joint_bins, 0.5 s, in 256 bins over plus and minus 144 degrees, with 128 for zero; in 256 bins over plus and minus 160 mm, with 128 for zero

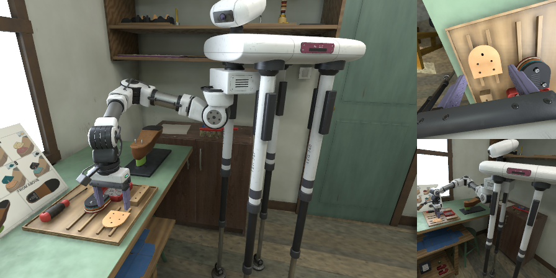R joints 30 103 -98 113 -80 78 20, 650 197 71, -1 -1 -100, 88 -48 0, 80. Torso joints 657. Base. Camera 567 874 521, -30 -89 -35, -95 31 2

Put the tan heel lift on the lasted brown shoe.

128 127 127 128 127 127 128 185 128 128 128 128
